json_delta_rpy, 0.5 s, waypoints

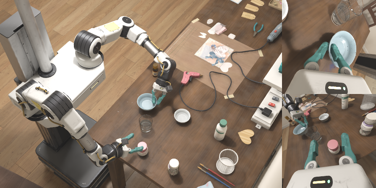R 485 -22 126, 32 88 -34, 94 -34 0, 61. L 406 249 51, 13 -71 -69, -82 -47 32, 3. Camera 973 -594 1573, -35 45 -82, 80 59 -2

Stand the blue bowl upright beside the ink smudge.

{"right": {"position": {"x": 0.1, "y": -0.2, "z": -0.1}, "rotation": {"roll": 0.1, "pitch": 0.0, "yaw": 0.0}}, "left": {"position": {"x": 0.2, "y": 0.3, "z": -24.9}, "rotation": {"roll": 0.1, "pitch": 0.0, "yaw": 0.1}, "grip": 0.24}}
